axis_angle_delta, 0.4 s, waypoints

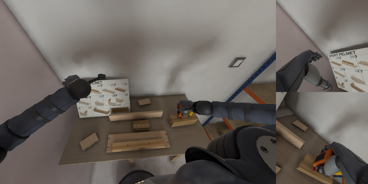R 350 -460 1006, 1 -2 -100, 96 -29 1, 36, tips 16 22 124, 21 73 125, 4 73 126, -13 72 122, -27 69 109. L 621 99 1212, 40 14 -91, -85 -31 -42, 96, tips 15 9 124, 21 -102 125, 4 -102 125, -12 -102 122, -27 -99 105. Base. Camera 123 -33 1601, 63 -28 -72, -41 -91 0

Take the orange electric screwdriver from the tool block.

right position: 0.0 0.1 4.5; rotation: 0.03 0.03 -1.00 0.5; gripper: 2.0; thumb: 0.1 3.2 -1.1; index: 0.0 -2.0 -0.5; middle: 0.0 -1.2 -0.4; ring: 0.1 -0.5 -0.1; little: 0.0 0.0 0.0
left position: 0.0 0.0 0.0; thumb: 0.0 0.1 0.0; middle: 0.0 0.0 0.0; ring: 0.0 0.0 0.0; little: -0.1 -0.2 -0.1
base: 0.0 0.0 0.0
